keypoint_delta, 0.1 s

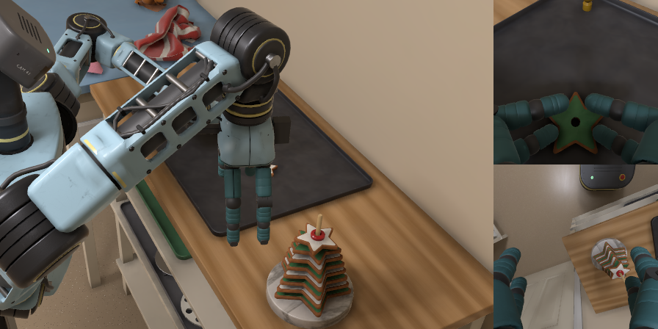R 15 542 631, 0 100 0, -12 0 99, 112, tips 19 -66 131, 19 66 131, -19 66 131, -19 -66 131. L -41 887 1333, 29 67 68, 92 0 -39, 13, tips 19 15 107, 19 -13 105, -19 -25 110, -19 25 110. Base. Camera 912, 2 61 79, 100 -4 0

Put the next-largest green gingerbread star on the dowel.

R499500500 L505460475511500492513500496t500500500i500500500m500507497r500493497 B500500500
